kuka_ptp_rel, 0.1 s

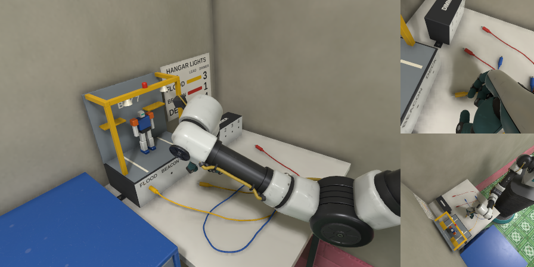R joints 34 14 87 -13 -113 120, 526 -401 79, 43 9 -90, -51 -79 -33, 13, tips 17 27 106, 17 67 108, 7 43 74, -10 40 66, -21 40 59. Torso joints 319. Base. Camera 344 109 497, 28 -83 -48, -96 -28 -7

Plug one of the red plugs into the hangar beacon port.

PTP_REL {A1 -1.73, A2 2.53, A3 -0.02, A4 -0.16, A5 0.85, A6 -0.94}
